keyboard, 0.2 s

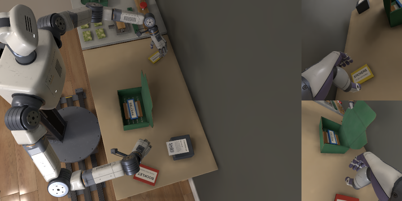R 44 1360 299, 4 100 8, 47 -9 88, 32, tips 15 24 124, 21 70 125, 4 71 125, -12 71 121, -27 72 110. L 147 1411 946, 0 100 0, -68 0 73, 72, tips 15 -3 124, 21 -90 125, 4 -90 125, -13 -91 122, -27 -92 108. Base. Camera 2268, 7 92 39, 100 -8 0

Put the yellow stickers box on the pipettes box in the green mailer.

L> f28 e1
